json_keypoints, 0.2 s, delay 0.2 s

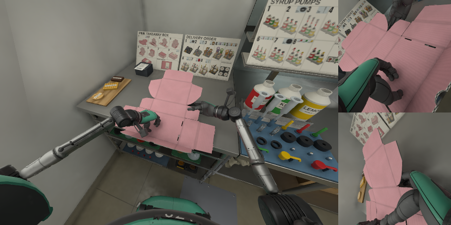R 567 -35 85, -4 99 -9, 89 0 -47, 96, tips 15 -12 123, 20 106 124, 4 106 125, -13 107 122, -28 104 102. L 454 145 18, 10 -3 -99, -81 58 -10, 28, tips 15 -23 125, 23 -66 123, 6 -67 122, -9 -40 64, -21 -40 58. Base. Head 7 42. Camera 116 17 508, 68 9 -73, 12 -99 -1
{"right": {"points": [571.8, -154.6, 96.3, 515.3, -35.0, 112.3, 617.9, -35.5, 58.4], "thumb": [14.8, -11.9, 122.7], "index": [20.2, 105.8, 123.7], "middle": [3.7, 106.3, 125.4], "ring": [-12.6, 106.8, 121.6], "little": [-28.3, 104.5, 102.2]}, "left": {"points": [441.7, 148.6, 137.0, 434.1, 159.2, 15.3, 473.0, 131.1, 20.0], "thumb": [15.4, -23.2, 124.5], "index": [22.9, -65.9, 122.9], "middle": [6.0, -67.1, 122.4], "ring": [-9.5, -40.4, 64.2], "little": [-21.3, -39.5, 58.3]}, "base": [0.0, 0.0, 0.000], "head": [0.120, 0.733]}

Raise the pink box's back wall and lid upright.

{"right": {"points": [574.8, -154.0, 96.8, 518.2, -34.4, 112.3, 621.1, -35.0, 58.6], "thumb": [14.8, -12.1, 122.6], "index": [21.8, 105.3, 124.3], "middle": [3.8, 106.3, 124.8], "ring": [-12.5, 106.5, 121.5], "little": [-28.6, 104.5, 102.2]}, "left": {"points": [454.9, 148.4, 125.0, 430.7, 165.0, 4.9, 479.1, 130.4, 5.1], "thumb": [15.4, -21.4, 124.5], "index": [24.4, -76.7, 126.9], "middle": [6.5, -75.9, 127.1], "ring": [-9.5, -40.4, 66.2], "little": [-21.1, -39.5, 58.8]}}
